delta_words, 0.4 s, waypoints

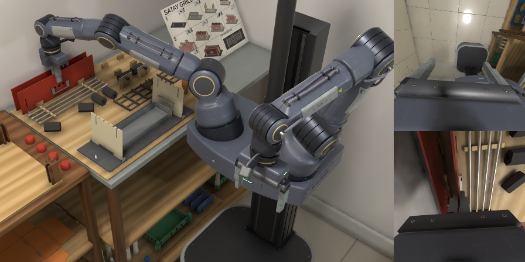R -513 1093 1596, 0 100 0, 76 -1 -64, 3. L 167 902 833, 0 100 0, -77 0 64, 110. Base. Camera 1178, 1 64 76, 100 -2 0

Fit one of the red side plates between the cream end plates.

R right 9 up 85 near 5 ccw 5 close 3 L right 1 B500500500
